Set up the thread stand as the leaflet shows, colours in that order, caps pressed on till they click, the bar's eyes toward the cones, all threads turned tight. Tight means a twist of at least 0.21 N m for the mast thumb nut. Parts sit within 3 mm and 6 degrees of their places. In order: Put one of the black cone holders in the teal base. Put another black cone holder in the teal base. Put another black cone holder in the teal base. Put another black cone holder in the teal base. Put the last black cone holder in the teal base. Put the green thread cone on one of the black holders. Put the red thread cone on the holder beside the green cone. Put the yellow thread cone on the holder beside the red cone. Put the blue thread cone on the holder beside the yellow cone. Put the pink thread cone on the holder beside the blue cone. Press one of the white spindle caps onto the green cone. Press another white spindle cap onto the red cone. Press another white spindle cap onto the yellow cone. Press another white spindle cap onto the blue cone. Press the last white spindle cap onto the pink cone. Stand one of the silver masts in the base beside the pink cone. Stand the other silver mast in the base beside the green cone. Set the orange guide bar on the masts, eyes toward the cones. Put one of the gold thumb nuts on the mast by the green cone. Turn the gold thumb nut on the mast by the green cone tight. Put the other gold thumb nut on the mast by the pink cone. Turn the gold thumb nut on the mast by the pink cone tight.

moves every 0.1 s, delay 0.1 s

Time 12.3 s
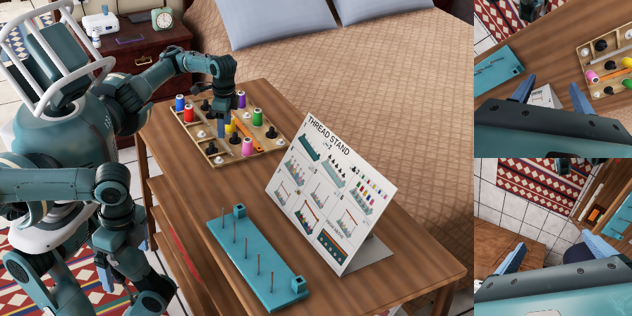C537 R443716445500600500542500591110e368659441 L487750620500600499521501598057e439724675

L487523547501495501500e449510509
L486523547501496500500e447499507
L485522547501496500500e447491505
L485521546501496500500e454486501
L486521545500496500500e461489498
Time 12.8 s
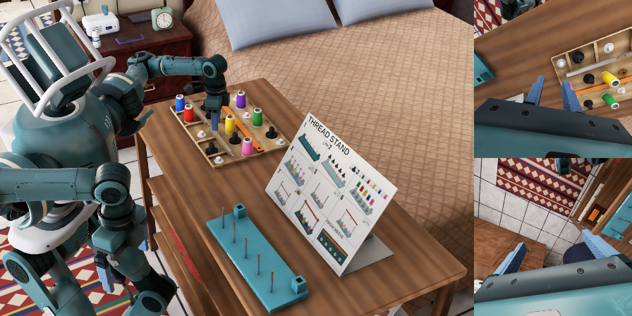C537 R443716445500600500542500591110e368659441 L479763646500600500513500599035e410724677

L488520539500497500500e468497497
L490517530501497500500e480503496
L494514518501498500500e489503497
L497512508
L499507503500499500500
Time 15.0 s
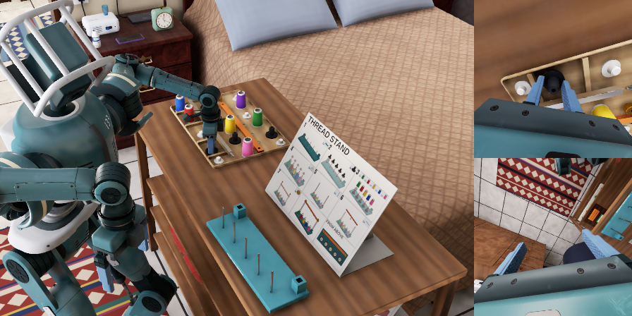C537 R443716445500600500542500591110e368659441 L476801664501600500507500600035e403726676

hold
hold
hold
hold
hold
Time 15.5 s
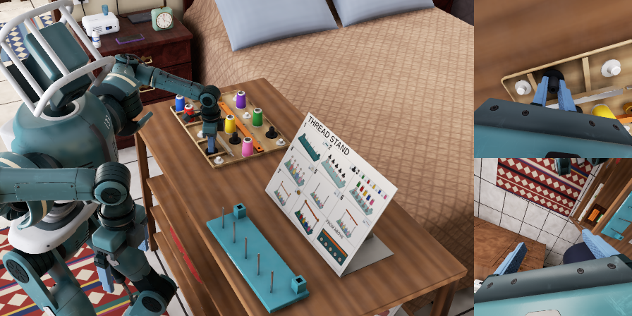C537 R443716445500600500542500591110e368659441 L476801663500600500507500600019e403726676

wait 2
L500492500
L501482498
L504472491e501500500
L508467482
L513471470
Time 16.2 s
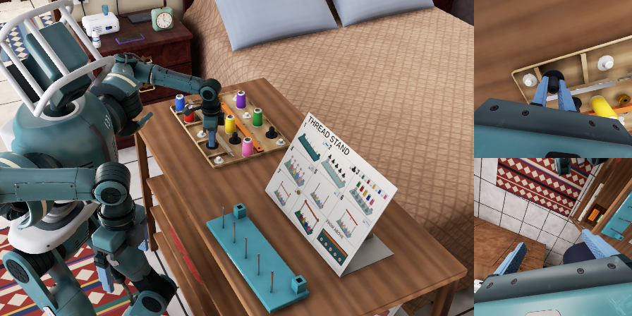C537 R443716445500600500542500591110e368659441 L477789660501600500507500600019e404726676

L517480459
L521487453500499500500e540498503
L522490451
L520491450
L518491449499499500500
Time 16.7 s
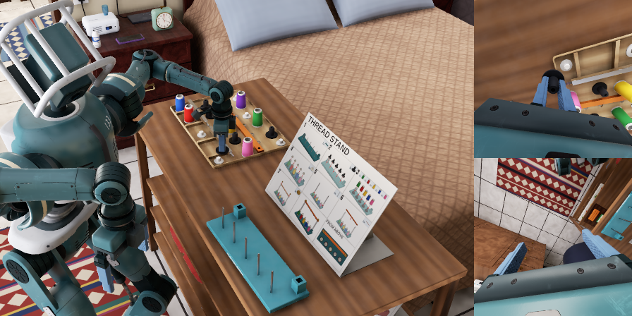C537 R443716445500600500542500591110e368659441 L488781634500600501506499600019e426722677

L514490448
L511490448
L508490447
L505490447500499500500
L501490447
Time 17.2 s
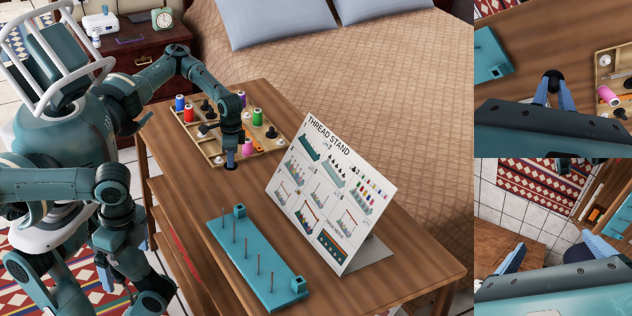C537 R443716445500600500542500591110e368659441 L493776605500600501505499600019e454713669

L498491446499499500500e544481469
L495490446e542478465
L493490448e538481463
L492491449500499500500e536485458
L492491450e532486456
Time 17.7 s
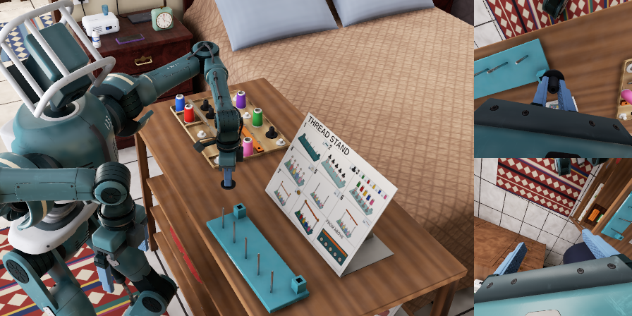C537 R443716445500600500542500591110e368659441 L490771576500600501504499600019e477703649

L493495459e523488464
L495500471
L497506484
L499511493
L500508498
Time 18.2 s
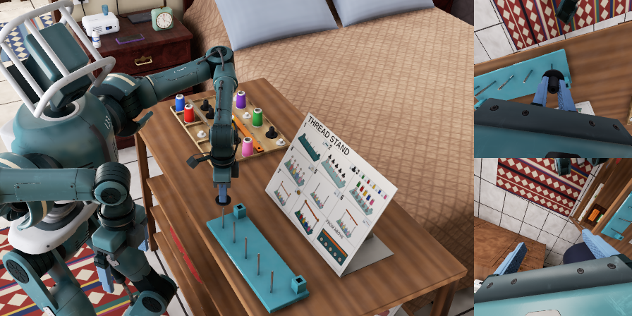C537 R443716445500600500542500591110e368659441 L488772562500600501503499600019e485701635

hold
L500500500500499500500
hold
L501500500500500500500
hold
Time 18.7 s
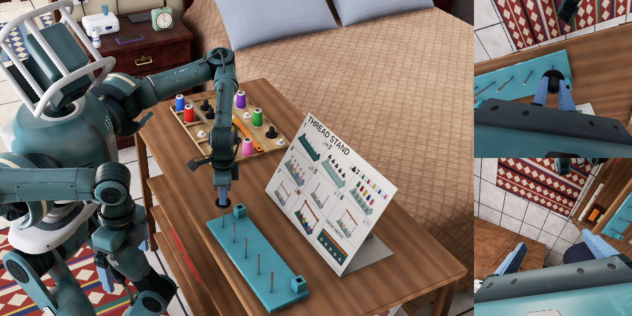C537 R443716445500600500542500591110e368659441 L488773562500600500502500600019e486701635

hold
hold
L499505500
L498510500499500500500
L499510500
L500510500
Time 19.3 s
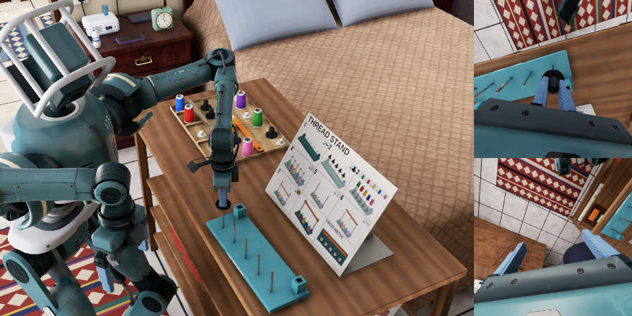C537 R443716445500600500542500591110e368659441 L487775562500600500503500600019e486702635

L500515500
L500520500
L500526500
L500530500e504510493
L500529501
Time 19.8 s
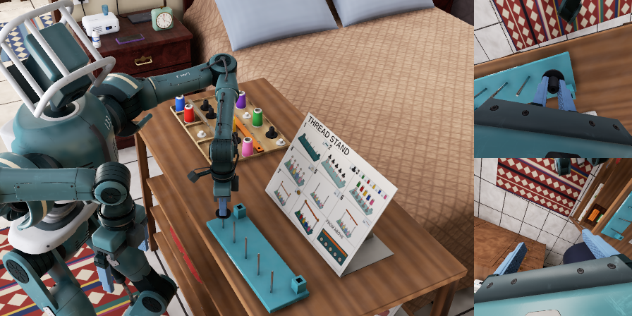C537 R443716445500600500542500591110e368659441 L487788562500600500502500600019e488707633

L500525501
L500518500
L500511500
L500505500
hold
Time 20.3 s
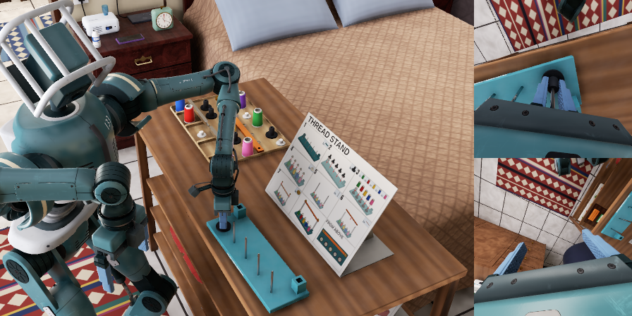C537 R443716445500600500542500591110e368659441 L487797562500600500502500600019e488711631

hold
L500500500500500500516
hold
hold
hold
